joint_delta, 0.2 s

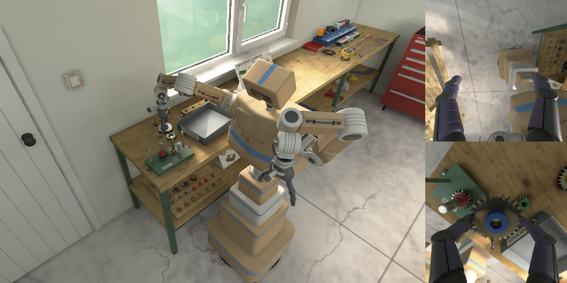R joints 129 1 103 112 62 28 -73, 285 -519 171, 1 -1 -100, -69 -72 0, 83, tips 0 -50 146, 0 49 147. L joints 165 24 -133 98 -84 61 -129, 328 281 367, 0 0 -100, 0 -100 0, 126, tips 0 75 146, 0 -74 147. Torso joints 452. Base. Camera 921 573 1151, -51 -55 -66, -73 68 0

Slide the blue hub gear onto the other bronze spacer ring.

R530422466611499518458486t500540491i500442480 L500500500500500500501500 B500500500
